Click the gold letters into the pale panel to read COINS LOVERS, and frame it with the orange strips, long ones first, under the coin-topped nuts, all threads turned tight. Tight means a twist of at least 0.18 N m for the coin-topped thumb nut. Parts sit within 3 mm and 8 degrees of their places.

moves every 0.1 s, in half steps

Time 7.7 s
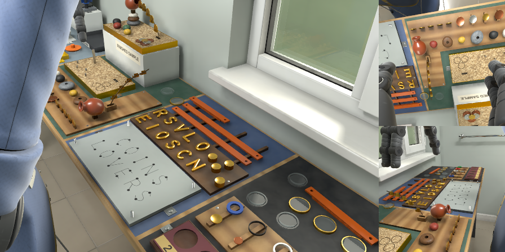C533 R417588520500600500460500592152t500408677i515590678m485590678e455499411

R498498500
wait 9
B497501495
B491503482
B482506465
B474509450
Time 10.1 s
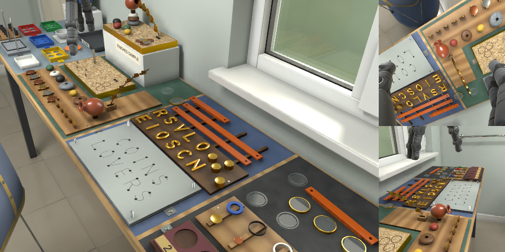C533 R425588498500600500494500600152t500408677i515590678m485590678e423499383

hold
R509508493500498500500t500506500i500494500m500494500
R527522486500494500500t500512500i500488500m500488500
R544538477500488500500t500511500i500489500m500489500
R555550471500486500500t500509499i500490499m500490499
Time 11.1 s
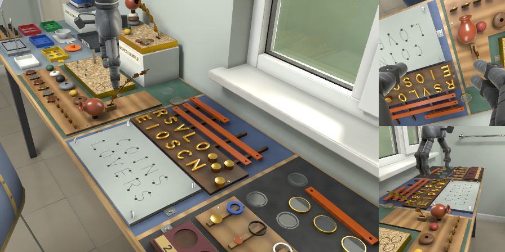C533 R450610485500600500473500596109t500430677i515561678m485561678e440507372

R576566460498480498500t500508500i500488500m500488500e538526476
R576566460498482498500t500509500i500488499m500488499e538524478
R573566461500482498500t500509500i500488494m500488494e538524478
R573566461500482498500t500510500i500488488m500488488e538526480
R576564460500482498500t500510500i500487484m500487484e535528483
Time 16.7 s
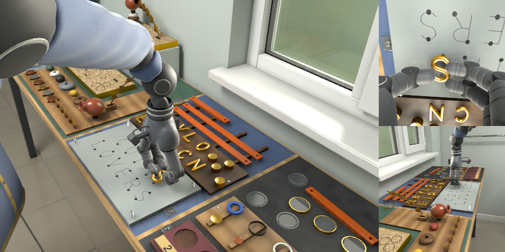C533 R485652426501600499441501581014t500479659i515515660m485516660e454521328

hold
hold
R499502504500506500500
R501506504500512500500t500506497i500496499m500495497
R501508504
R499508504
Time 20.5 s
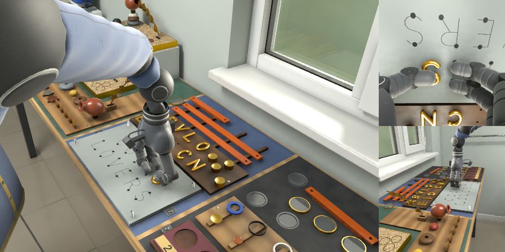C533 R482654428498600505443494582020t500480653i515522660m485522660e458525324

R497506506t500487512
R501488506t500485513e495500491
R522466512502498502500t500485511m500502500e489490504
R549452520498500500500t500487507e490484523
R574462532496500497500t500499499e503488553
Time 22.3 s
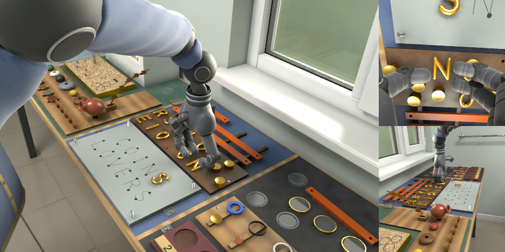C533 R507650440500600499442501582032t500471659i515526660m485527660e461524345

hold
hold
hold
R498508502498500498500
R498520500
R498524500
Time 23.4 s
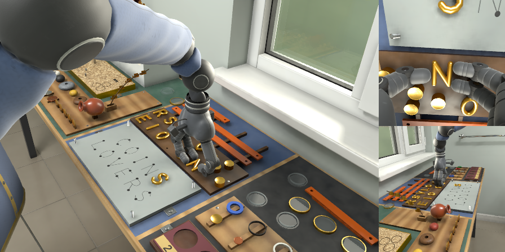C533 R507655439501600499442501582032t500471659i515526660m485526660e463526345

Rt500504500i500496500m500495500
hold
Ri500496500m500495500
R498500502t500499499i500499500m500501500
Rt500501499m500499500
Rt500502498i500499499m500498499
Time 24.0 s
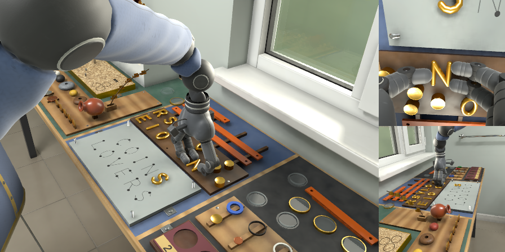C533 R507655440501600499442501582027t500474658i515523660m485523660e463526345

R498490502
R496474501t500503499i500498499m500497499e487484504
R478460498t500503499i500497499
R446454493t500504499m500496499
R417466488i500496499
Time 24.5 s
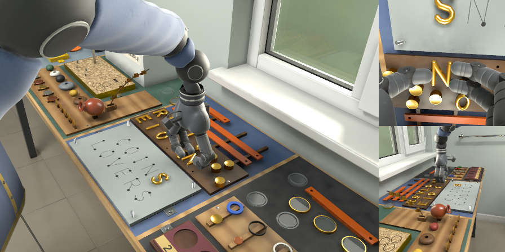C533 R502648439502600499442502582026t500474658i515523659m485523660e458522342

R399482485t500505498m500495498e472480463
R397500487t500506498i500495499e479486470
R409508489e488494474
R434516493
R466524496
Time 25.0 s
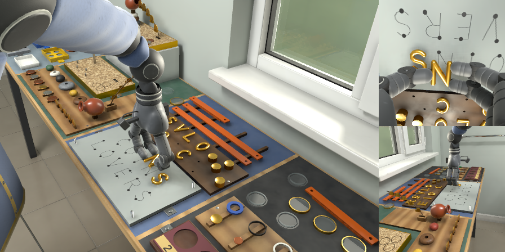C533 R479648435502600499442502582026t500474659i515522660m485522660e453518335

R488522500
R496510501
hold
hold
hold
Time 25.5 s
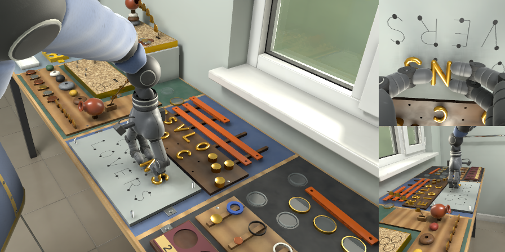C533 R477651435501600499442502582026t500474659i515522660m485522660e455519335

R497502504500498500500
R497506506
R497508504500498500500
R498506502
hold
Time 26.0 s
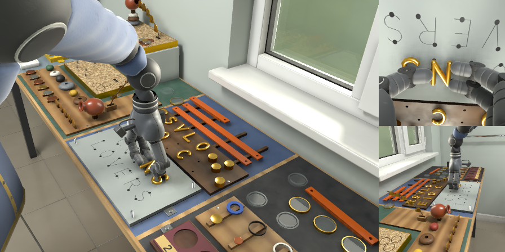C533 R476653435501600499441502581026t500474659i515522660m485522660e456520335

R498500502
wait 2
Rt500505498i500497499m500496499
Rt500502499i500499499m500499499
Rt500499500i500501500m500501500
Rt500498500i500502500m500502500
Rt500496500i500504500m500504500
Ri500505500m500504500
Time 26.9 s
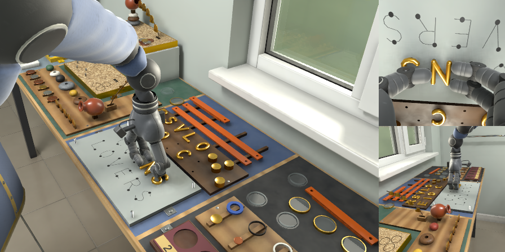C533 R476653435501600499441502581030t500472659i515524660m485524660e456521335

Rt500498500m500503500
Rt500500499i500502500m500502500
hold
hold
R498496502
R498488502
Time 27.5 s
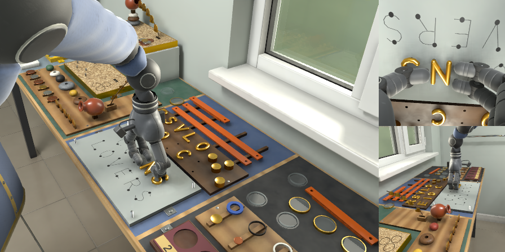C533 R476653435501600499441502581035t500470658i515528660m485527660e456520335

R495480505
R487480518505500505500
R479490531511502508500e513516482
R481506527511502508500e519520485
R485516518507500505500
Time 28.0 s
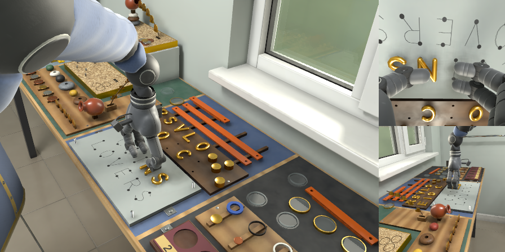C533 R473651440496600505442494581035t500470658i515528660m485527660e457522333

R493520507
R500520500
R500524498t500500502
R500528498t500498504
Rt500497506
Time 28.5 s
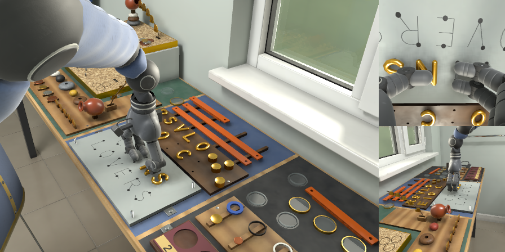C533 R473654439497600505442494581030t500475652i515528660m485527660e459524333

R498522502t500495508
Rt500494509
Rt500492510
R497518504t500496509i500496500m500496500
R497506504t500505507i500495500m500495500
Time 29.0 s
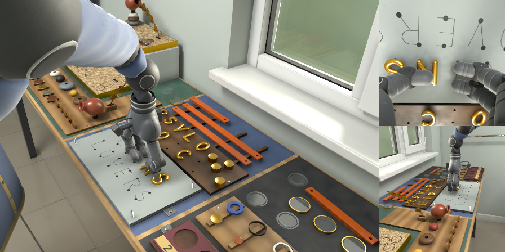C533 R473653439498600505442495581028t500476654i515526660m485526660e459524334

R497490506t500506505i500495500m500495500
R496470522t500501503i500495500m500495500e492492501
R497452542t500501501i500495500m500495500
R498456573498500498500t500501500i500496500m500496500
R501480593496500497500t500499500i500499500m500499500e503490596
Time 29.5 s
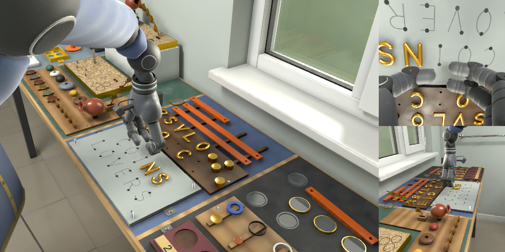C533 R473645451497600505442495581017t500479659i515519660m485519660e457520340

R501496606494500497500t500501498i500498499m500498499e504496612
R501498606495500495500t500500499i500499500m500499500e502500612
R501498604497500495500t500502499i500498499m500498499e500504609
R500500599497500495500t500504499i500497499m500497499e497506603
R500506585t500500501i500499500m500500501e498510589
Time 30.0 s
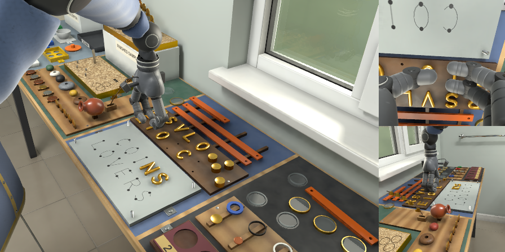C533 R474646478500600500442500581012t500482657i515516659m485516659e456520371

R499514567498500498500t500501500i500498500m500499500
R500520538t500499501i500501501m500501501
R497522516500500498500
R499512504
hold
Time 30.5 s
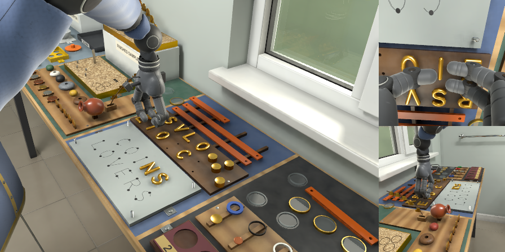C533 R474650486501600499442501581013t500481658i515517660m485517660e456523382

hold
hold
R498510498
R500522498
R500526500
R500520502
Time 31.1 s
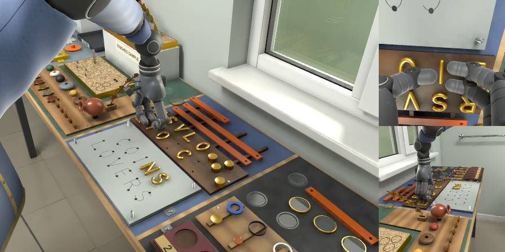C533 R474654485501600499442501581013t500481658i515517660m485517660e459525382

R498510500
Ri500501500m500501500
hold
hold
Rt500500501
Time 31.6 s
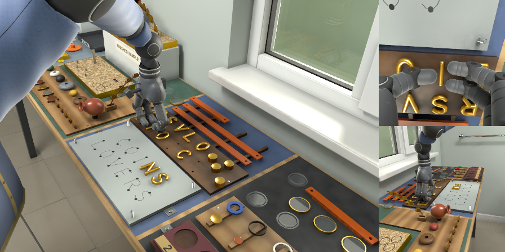C533 R474655485501600499442501581014t500481658i515517660m485517660e459525382

Rt500505500i500496500m500496500
hold
Rt500505500i500495500m500495500
Rt500503500i500496500m500496500
Rt500503501i500496501m500496501
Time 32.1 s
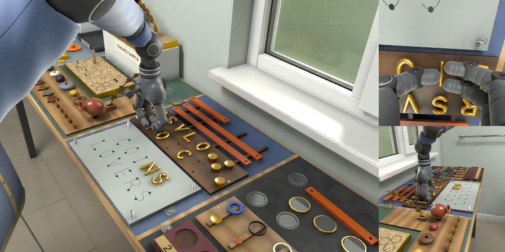C533 R474655485501600499442501581003t500487658i515512659m485512660e459526382

R498502502500500498500t500503501i500496501m500496501
Rt500500499i500500499m500500499
Rt500502497i500499498m500499498
R498494500
R498474500t500504498i500497499m500497499e487488496
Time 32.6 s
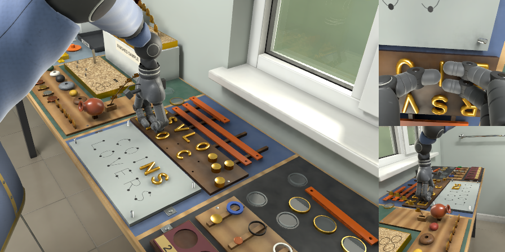C533 R474655485501600500442501581002t500487658i515511659m485511659e459525382

R495460483e482478477
R489454454e484472449
R488464423e490476423
R488480403t500505497i500496498m500496498e495482406
R485494392e498488400
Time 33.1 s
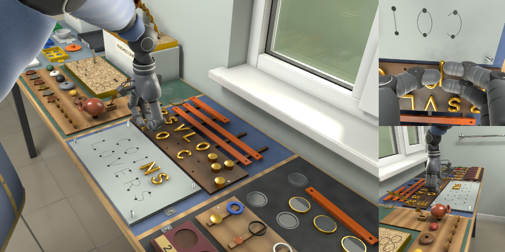C533 R472646470502600500442501581002t500487658i515511660m485511660e455519365

R483498392e496492400
R484504402e495496410
R487512417498500502500e498502429
R491518444
R494526473
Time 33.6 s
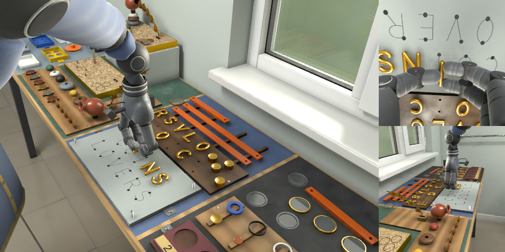C533 R469649446501600500442501581002t500487658i515511660m485511660e454518343

R497522493
hold
hold
hold
R500502502
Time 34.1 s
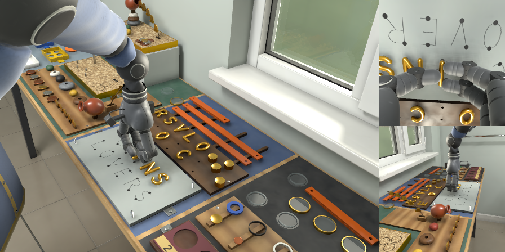C533 R469652445501600500442501581002t500487658i515511660m485511660e456519343

R499508504500498500500
R499510504
R498508502
hold
hold
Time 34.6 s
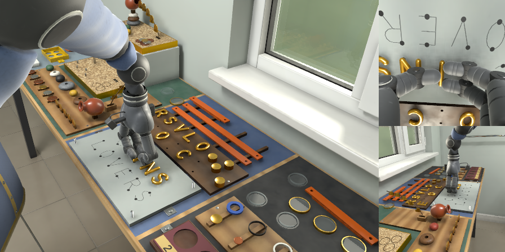C533 R469654445501600500441501581002t500487658i515511660m485511660e457520344

hold
Rt500503499i500498499m500498499
Rt500501500i500499500m500499500
Rt500498500i500502500m500502500
Rt500497500i500503500m500503500
Rt500495500i500505500m500505500
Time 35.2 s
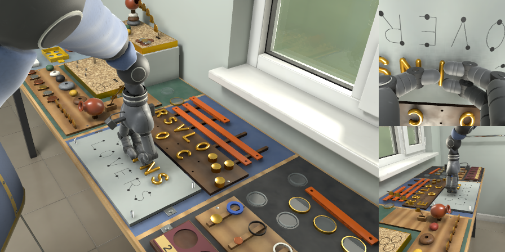C533 R469654445501600500441501581003t500486658i515512660m485512660e457520344

Rt500496500i500505500m500505500
hold
hold
hold
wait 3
R500492502
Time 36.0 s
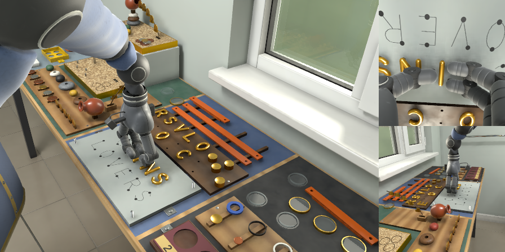C533 R469654445501600500441501581013t500482658i515517660m485517660e457520344

R498484502
R495480505502500502500
R490484513505500505500
R489494516509500506500e511512480
R491506515509502506500e517518483
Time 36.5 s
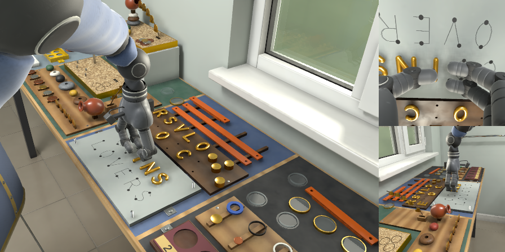C533 R468651447498600504441495581013t500482658i515517660m485517660e457521341

R492514509505502505500e518520489
R495518503
R498520500
R498524500t500498502
R498526498t500498504
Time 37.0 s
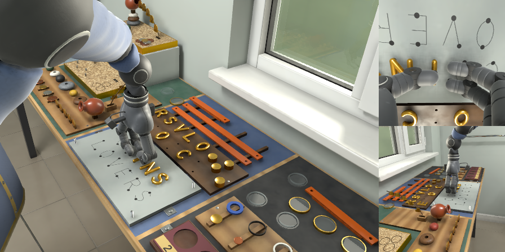C533 R468654447497600506442493581011t500484653i515517660m485517660e460523340

R501526496t500497506
R501524496t500495508
Rt500493509
Rt500491511
Rt500490512
Rt500488513
R498516502t500477513i500508500m500508500
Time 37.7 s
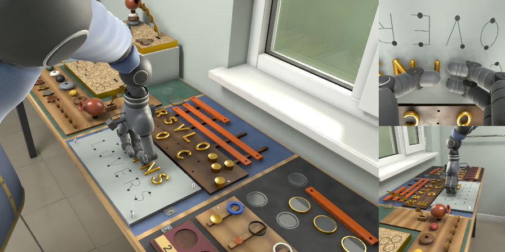C533 R468654447497600505442495581008t500487652i515517660m485517660e460523340

R498502502t500474514
R501484508t500473513e495496493
R508462515t500476511
R520452538498500500500t500493501
R532464566496500497500t500508495
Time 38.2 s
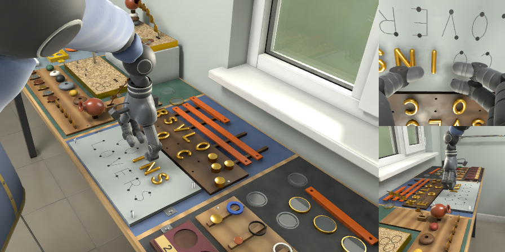C533 R471647451497600505442494581043t500459666i515525660m485525660e457521342

R541484584495498495500t500513493e498492599
R545496586493500495500t500510495e497496605
R538502575495500493500e501502595
R530510562497500495500t500502499e506510576
R521516542499500496500
